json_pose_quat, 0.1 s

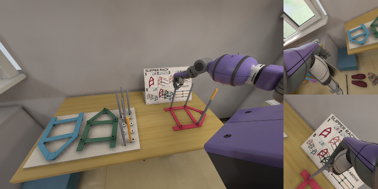R 478 -552 214, 6 0 -100, 99 -11 6, 0, tips 12 37 124, 16 58 125, 7 45 63, -10 43 56. L 294 457 365, 0 0 -100, -100 0 0, 96, tips 15 12 123, 21 -106 124, 4 -106 125, -13 -107 122. Base. Head -34 38. Camera 139 -47 591, 65 -44 -61, -56 -83 0
{"right": {"position": [0.478, -0.552, 0.214], "rotation": [0.021, 0.744, 0.667, 0.020], "gripper": 0.000, "thumb": [0.012, 0.037, 0.124], "index": [0.016, 0.058, 0.125], "middle": [0.007, 0.045, 0.063], "ring": [-0.010, 0.043, 0.056]}, "left": {"position": [0.294, 0.457, 0.365], "rotation": [0.000, 0.707, -0.708, 0.002], "gripper": 0.096, "thumb": [0.015, 0.012, 0.123], "index": [0.021, -0.106, 0.124], "middle": [0.004, -0.106, 0.125], "ring": [-0.013, -0.107, 0.122]}, "base": [0.000, 0.000, 0.000], "head": [-0.593, 0.663]}

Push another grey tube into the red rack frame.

{"right": {"position": [0.475, -0.553, 0.198], "rotation": [0.016, 0.744, 0.668, 0.017], "thumb": [0.019, 0.063, 0.112], "index": [0.022, 0.030, 0.111], "middle": [0.007, 0.045, 0.062]}, "left": {"position": [0.295, 0.456, 0.366]}}
